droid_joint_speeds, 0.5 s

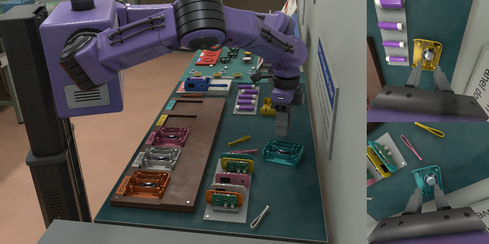R joints 117 30 45 89 97 74 -124, 554 -192 92, -1 0 -100, 57 82 -1, 32. L joints 87 14 88 54 -59 -104 -43, 631 93 91, 0 0 -100, 90 -44 0, 32. Torso joints 727. Base. Camera 200 -1149 618, 8 89 -44, 99 -12 -6

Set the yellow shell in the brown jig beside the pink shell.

[0.00, 0.00, 0.00, 0.00, 0.00, 0.00, 0.00, 0.66, 0.00, -0.01, 0.00, -0.02, 0.00, 0.00, -0.01, 0.66, 0.000, 0.003, 0.000, 0.046]
